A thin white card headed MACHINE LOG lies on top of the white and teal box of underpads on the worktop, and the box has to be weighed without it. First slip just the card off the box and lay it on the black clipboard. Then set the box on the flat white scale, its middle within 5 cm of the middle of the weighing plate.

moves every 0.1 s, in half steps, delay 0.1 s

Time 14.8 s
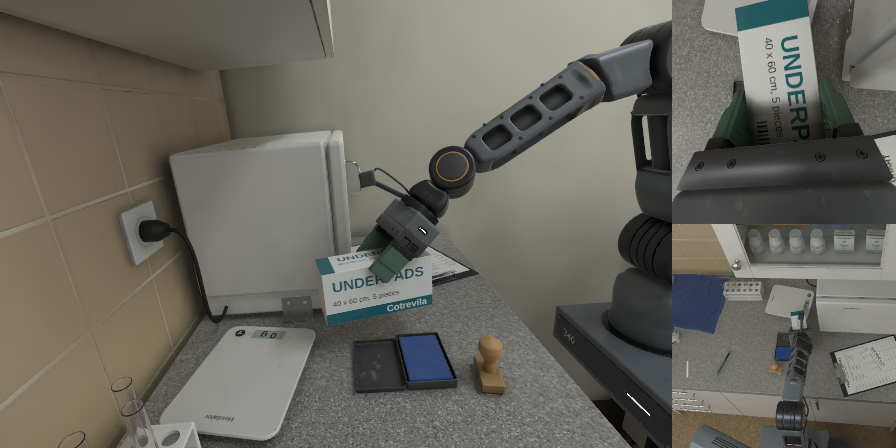C518 R504560374429569486481500598064e614492383

R387492446500508500500
R391496449499512502500
R394500450499516502500
R397502449499520502500
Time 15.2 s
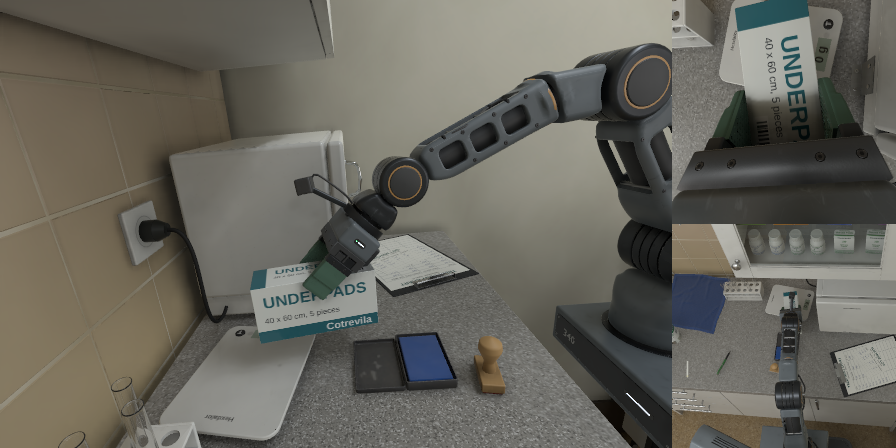C518 R480559363428569491488500599064e594502377

R408506453499524502500
R423512460499528502500
R444516471499528502500
R461520479500526500500
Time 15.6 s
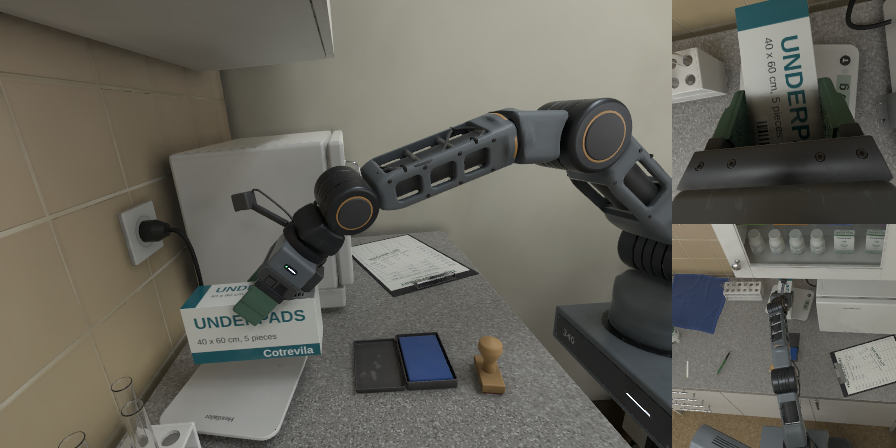C518 R462562354428569504506500600064e579519369

R475522487500520500500
R485524495499516502500
R494526500
R500528500500502500500
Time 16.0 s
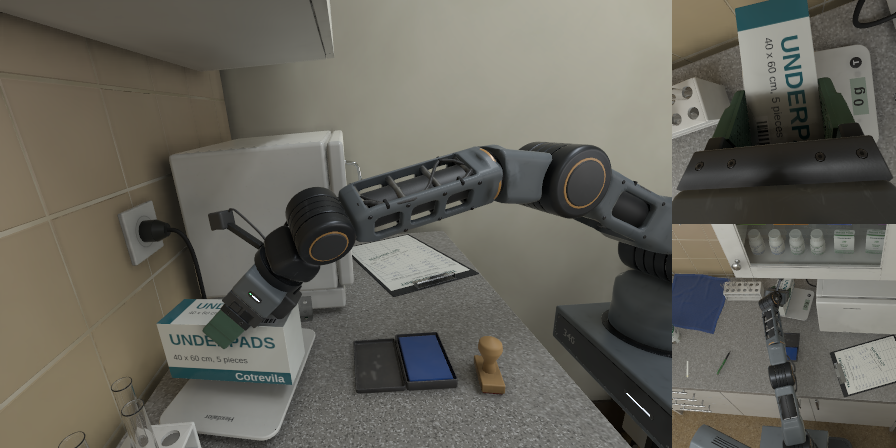C518 R457567351429569514520500598064e574528366

R500526500
R500520500
R500512500
hold
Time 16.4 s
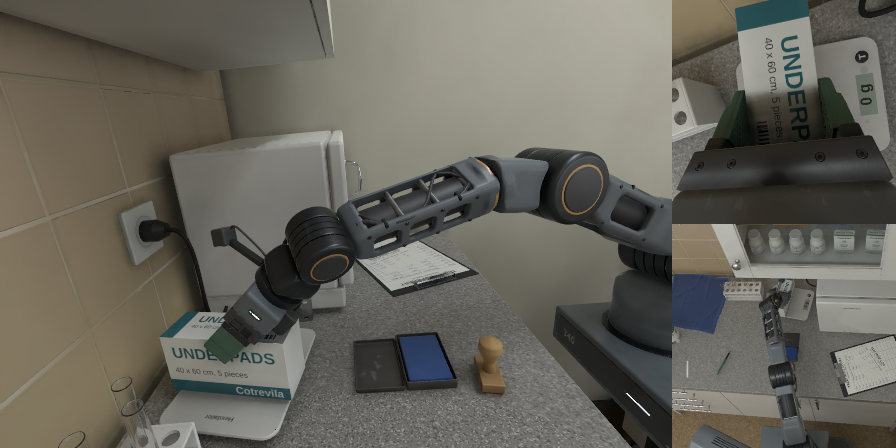C518 R456572351429569514520500598064e574528366

hold
hold
R502498501500500500512
hold
hold
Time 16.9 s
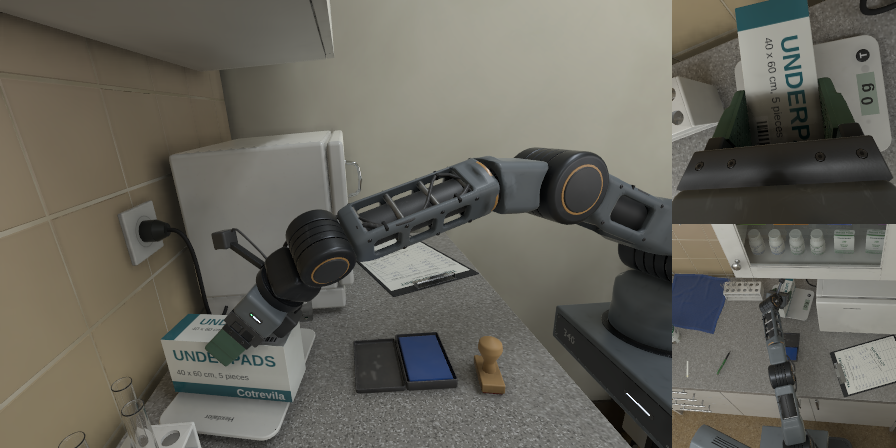C518 R457572351429569514520500598064e574528366

hold
hold
hold
R504496499500500500518
